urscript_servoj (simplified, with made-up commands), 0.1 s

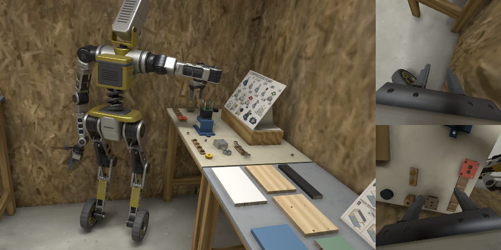R joints 51 82 -56 113 84 -89 -25, 361 -393 933, -1 0 -100, -81 59 1, 76. L joints 9 18 -121 29 44 -32 22, 19 360 421, -22 40 -89, 83 56 4, 40. Torso joints 427. Base. Camera -1457 -647 1448, 92 15 -36, 20 -97 11
right: servoj([0.8939, 1.4343, -0.9692, 1.9643, 1.4708, -1.5455, -0.4361])
right: rq_move(80)
left: servoj([0.1563, 0.3117, -2.1130, 0.5096, 0.7730, -0.5589, 0.3829])
left: rq_move(163)
set_torso([0.427])
set_base([0.000, 0.000, 0.0000])

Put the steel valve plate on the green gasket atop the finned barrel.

right: servoj([0.8938, 1.2273, -0.9885, 1.8052, 1.3516, -1.5561, -0.1992])
left: servoj([0.1562, 0.3115, -2.1132, 0.5086, 0.7727, -0.5585, 0.3829])
set_base([0.000, 0.000, -0.0002])
